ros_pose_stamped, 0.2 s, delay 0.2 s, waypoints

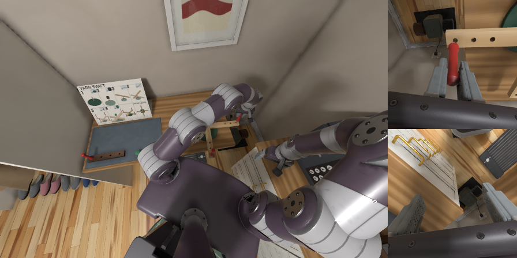R 325 -230 244, -1 1 -100, 0 100 1, 94. L 597 -42 175, 19 6 -98, -31 95 -1, 21. Base. Camera 36 26 879, 43 21 -88, 42 -91 -1
right_pose: {position: {x: 0.3253, y: -0.2297, z: 0.2442}, orientation: {x: 0.001, y: -1.000, z: -0.007, w: 0.004}}
right_gripper: {position: 0.0940}
left_pose: {position: {x: 0.5973, y: -0.0417, z: 0.1748}, orientation: {x: -0.154, y: 0.983, z: 0.013, w: 0.100}}
left_gripper: {position: 0.0207}
base: {forward: 0.0000, left: 0.0000, turn_left: 0.000}

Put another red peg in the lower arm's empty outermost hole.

right_pose: {position: {x: 0.3255, y: -0.2291, z: 0.2443}, orientation: {x: 0.001, y: -1.000, z: -0.002, w: 0.002}}
left_pose: {position: {x: 0.5943, y: -0.0407, z: 0.1580}, orientation: {x: -0.154, y: 0.983, z: 0.013, w: 0.100}}
left_gripper: {position: 0.0000}
base: {forward: 0.0004, left: 0.0001, turn_left: -0.001}
